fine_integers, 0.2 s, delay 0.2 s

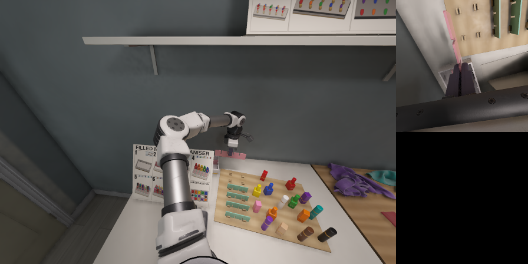R 826 -118 179, 0 0 -100, -99 11 0, 2. Base. Camera 257 9 712, 82 8 -57, 10 -99 0
82586,-11844,17915,20902,-23362,6,182,0,0,0

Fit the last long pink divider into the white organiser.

84688,-2249,17848,21506,-22784,31,0,-1,-20,-1
